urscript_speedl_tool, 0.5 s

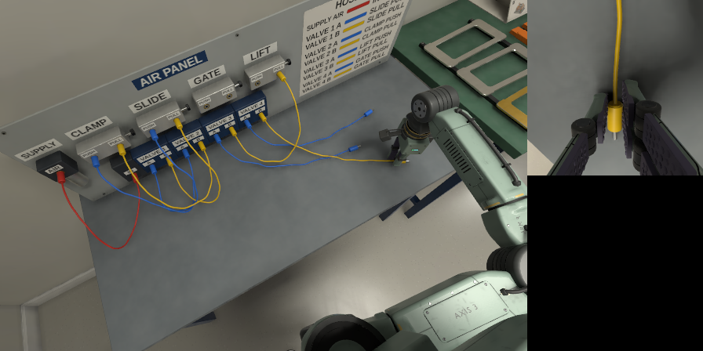R 351 731 403, 4 100 0, 7 0 100, 13. Base. Camera 753, -7 89 44, 100 8 0

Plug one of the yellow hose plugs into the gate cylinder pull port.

speedl(in_tool([0.076, -0.022, -0.110, 0.01, 0.03, -0.42]), a=5)
rq_move(255)
set_base([0.000, 0.000, 0.000])
